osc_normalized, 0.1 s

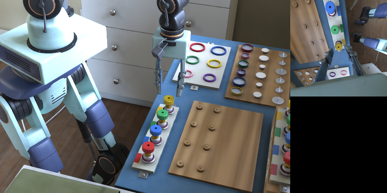R 373 134 108, 0 0 -100, -90 -43 0, 45. Base. Camera 949 -699 873, -49 61 -62, 78 63 0

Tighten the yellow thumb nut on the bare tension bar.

[0.013, 0.003, 0.069, -0.004, 0.004, 0.154, -0.16, 0.000, 0.000, 0.000]
